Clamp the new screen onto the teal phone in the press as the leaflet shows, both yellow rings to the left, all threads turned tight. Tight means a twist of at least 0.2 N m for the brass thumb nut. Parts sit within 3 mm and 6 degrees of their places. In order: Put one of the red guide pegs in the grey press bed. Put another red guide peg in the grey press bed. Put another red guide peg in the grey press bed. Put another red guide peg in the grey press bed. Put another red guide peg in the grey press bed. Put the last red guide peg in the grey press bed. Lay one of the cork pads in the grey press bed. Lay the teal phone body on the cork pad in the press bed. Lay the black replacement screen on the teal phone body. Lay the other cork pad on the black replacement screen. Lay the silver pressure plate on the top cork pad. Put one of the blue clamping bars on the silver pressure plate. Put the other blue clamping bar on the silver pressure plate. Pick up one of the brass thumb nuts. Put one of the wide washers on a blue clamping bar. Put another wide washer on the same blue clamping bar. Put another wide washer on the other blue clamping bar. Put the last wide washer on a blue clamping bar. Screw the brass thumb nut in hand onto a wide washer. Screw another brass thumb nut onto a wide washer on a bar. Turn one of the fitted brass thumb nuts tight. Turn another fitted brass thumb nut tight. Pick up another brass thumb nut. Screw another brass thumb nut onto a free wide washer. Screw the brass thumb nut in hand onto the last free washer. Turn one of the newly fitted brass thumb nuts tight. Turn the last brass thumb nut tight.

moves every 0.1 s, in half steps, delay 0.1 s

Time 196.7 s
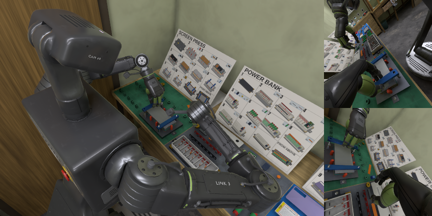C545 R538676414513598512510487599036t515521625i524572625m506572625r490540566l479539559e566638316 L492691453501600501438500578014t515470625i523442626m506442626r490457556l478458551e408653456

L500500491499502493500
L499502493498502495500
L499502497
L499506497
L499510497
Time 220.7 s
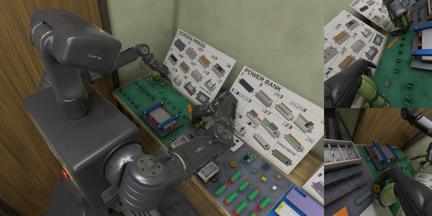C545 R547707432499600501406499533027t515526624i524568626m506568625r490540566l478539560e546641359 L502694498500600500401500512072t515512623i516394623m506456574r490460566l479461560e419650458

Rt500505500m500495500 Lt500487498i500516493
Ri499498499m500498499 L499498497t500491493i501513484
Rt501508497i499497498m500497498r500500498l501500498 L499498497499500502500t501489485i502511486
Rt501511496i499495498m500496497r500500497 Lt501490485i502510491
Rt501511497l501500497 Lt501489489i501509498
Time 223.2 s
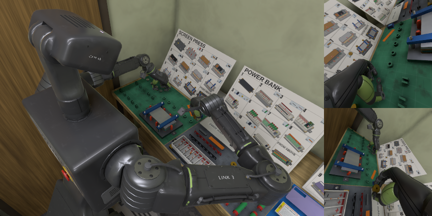C545 R540673417510599511486490599018t515530624i524563625m506564625r490542556l478542551e568628317 L502709498501600501401501512016t517475606i517431607m507456574r490460566l479461560e421655455

R494520490504526500500
R497524496502510501500
R499512497500504500500
hold
hold
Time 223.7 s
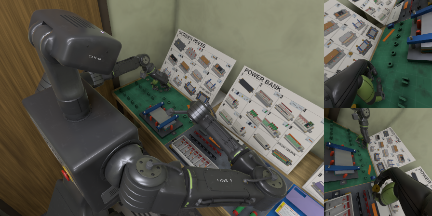C545 R538676414513598512511486599018t515530624i524563625m506564625r490542556l478542551e567634316 L503709498501600501401501512016t517475606i517431607m507456574r490460566l479461560e421655455

hold
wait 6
R501498498
hold
hold
L499498497t500498500i500502500
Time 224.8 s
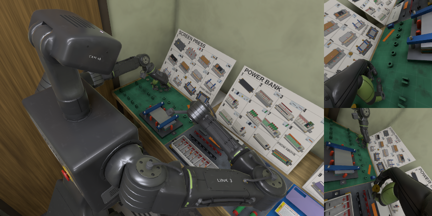C545 R538676414513598512510487599018t515530624i524563625m506564625r490542556l478542551e567634316 L502709498501600501401501512016t517475606i517431607m507456574r490460566l479461560e421655455

L499500497t501490501i501509501
Rt500510497r500501500 Lt500498500i500502500m500500499r500500499l500500499
Lt500498500i500503500m499500500r499500500l499500500
L499498497t500495500i501505500
Li500505500m500500501r500500501l500500501
Lt500498500i500505500l501500500
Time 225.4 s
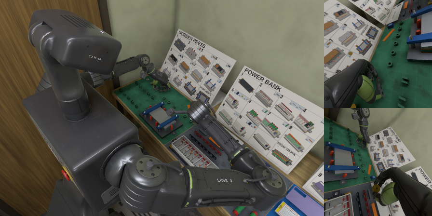C545 R538676414513598512510487599018t515530624i524563625m506564625r490543556l478542551e567634316 L502709498501600501401501512007t517469607i518437608m506457574r490460566l478461559e421655455

Lt500502499i500502499
Lt501499498i501504498m500500498r500500498l501499498
L499494497t501498498m500500497r500500497l501500497
L501476489t501496498i501504498m500500497r500500497
L504458480t500496498m500500497r500500497l500500497
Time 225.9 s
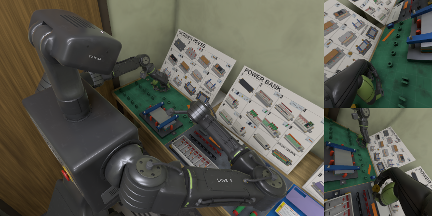C545 R538676414513598512510487599018t514530624i524563625m506564625r490543556l478542551e567634316 L502709498501600501401501512005t518468606i518440608m506457573r490460565l479461558e421655455

L514456453m500500497r500500497e479492505
R499498497 L523464426m500500497r500500497l500500498
L528472413t500497499m500500497r500500497l500499498
L530476409m500500497
L530476409
